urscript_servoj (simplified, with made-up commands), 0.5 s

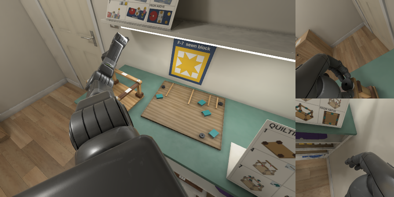R joints 119 101 -112 137 -105 83 -133, 277 -376 204, -25 4 -97, 95 -16 -26, 96, tips 15 -12 123, 21 106 124, 4 106 125, -13 107 122, -28 104 102. L joints 4 66 39 56 4 -95 70, 157 862 171, -4 5 -100, 60 -80 -7, 23, tips 16 -27 124, 24 -64 126, 6 -66 125, -10 -40 66, -22 -39 59. Torso joints 364. Base. Head 62 46. Camera 29 72 618, 32 61 -72, 88 -47 0
right: servoj([2.0716, 1.7678, -1.9563, 2.3963, -1.8375, 1.4420, -2.3259])
right: rq_move(0)
right: set_thumb([0.015, -0.012, 0.123])
right: set_index([0.021, 0.106, 0.124])
right: set_middle([0.004, 0.106, 0.125])
right: set_ring([-0.013, 0.107, 0.122])
right: set_little([-0.028, 0.104, 0.102])
left: servoj([0.0718, 1.1531, 0.6775, 0.9750, 0.0749, -1.6586, 1.2249])
left: rq_move(193)
left: set_thumb([0.016, -0.027, 0.124])
left: set_index([0.024, -0.064, 0.126])
left: set_middle([0.006, -0.066, 0.125])
left: set_ring([-0.010, -0.040, 0.066])
left: set_little([-0.022, -0.039, 0.059])
set_torso([0.364])
set_base([0.000, 0.000, 0.0000])
set_head([1.0822, 0.7999])

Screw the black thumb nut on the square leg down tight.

right: servoj([2.0718, 1.7663, -1.9564, 2.3953, -1.8373, 1.4422, -2.3255])
left: servoj([-0.2767, 0.9844, 1.2173, 1.2124, 0.4872, -1.3100, 0.2026])
left: rq_move(242)
left: set_thumb([0.016, -0.043, 0.120])
left: set_index([0.023, -0.057, 0.123])
left: set_middle([0.006, -0.056, 0.122])
left: set_ring([-0.010, -0.040, 0.061])
left: set_little([-0.021, -0.039, 0.056])
set_base([0.000, 0.000, 0.0001])
